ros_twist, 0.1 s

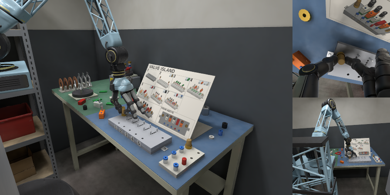R 538 -247 62, 3 -7 -100, 38 -92 8, 13, tips 0 -20 175, 30 103 174, 0 16 177, -30 95 176. Base. Camera 150 -1007 443, 54 77 -35, 82 -57 0

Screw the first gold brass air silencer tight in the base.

twist: {linear: {x: 0.000, y: 0.000, z: 0.000}, angular: {x: 0.01, y: 0.01, z: -1.77}}
gripper: {position: 0.000}
thumb: {thumb_x: 0.000, thumb_y: 0.000, thumb_z: 0.000}
index: {index_x: 0.000, index_y: 0.000, index_z: 0.000}
middle: {middle_x: 0.000, middle_y: 0.000, middle_z: 0.000}
ring: {ring_x: 0.000, ring_y: 0.000, ring_z: 0.000}
cmd_vel: {linear: {x: -0.001, y: 0.000}, angular: {z: 0.01}}
